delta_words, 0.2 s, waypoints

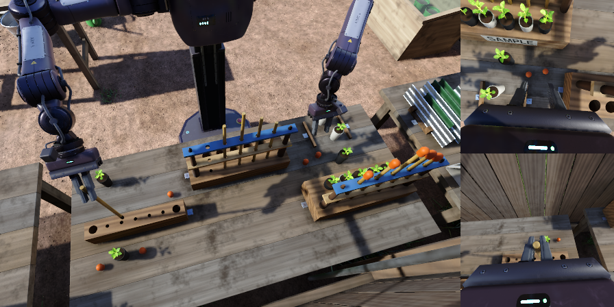R -366 664 226, 20 70 -68, -96 0 -28, 10. L 365 859 567, 9 94 -33, -96 0 -26, 41. Base. Camera 1780, 1 88 47, 100 -1 0

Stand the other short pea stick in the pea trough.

R right 34 up 45 away 22 ccw 3 close 10 L right 0 tipaway 0 B500500500
